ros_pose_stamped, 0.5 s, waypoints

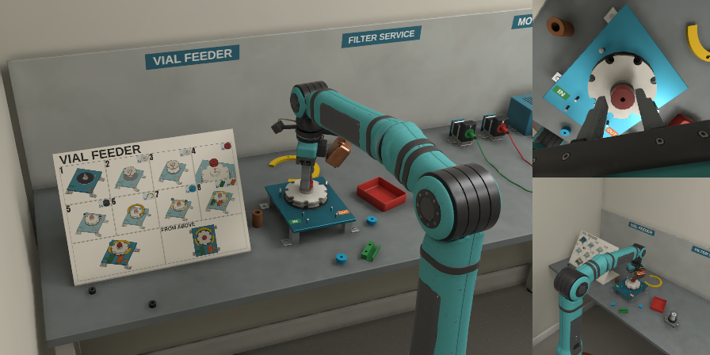R 572 -286 110, -1 0 -100, 45 -89 0, 41. Camera -206 934 1012, 51 -68 -53, -79 -61 2
pose: {position: {x: 0.5724, y: -0.2863, z: 0.1101}, orientation: {x: -0.973, y: -0.232, z: 0.003, w: 0.001}}
gripper: {position: 0.0407}

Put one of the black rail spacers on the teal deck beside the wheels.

pose: {position: {x: 0.5598, y: -0.1383, z: 0.1228}, orientation: {x: -0.892, y: -0.428, z: -0.064, w: -0.130}}
gripper: {position: 0.0337}
